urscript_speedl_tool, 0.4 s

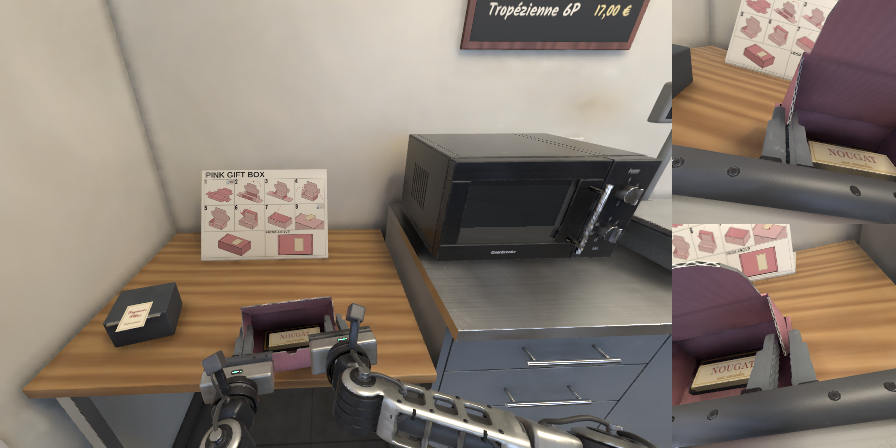R -5 436 412, -17 31 94, 98 0 18, 13. L -181 447 391, -18 5 98, 98 0 18, 1. Base. Camera 521, 0 45 89, 100 0 0

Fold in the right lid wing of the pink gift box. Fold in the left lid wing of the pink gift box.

speedl(in_tool([0.011, 0.011, -0.136, 0.13, -0.14, -0.56]), a=5) # right
rq_move(225) # right
speedl(in_tool([0.000, 0.000, 0.000, 0.00, 0.00, 0.00]), a=5) # left
rq_move(255) # left
set_base([0.000, 0.000, 0.000])
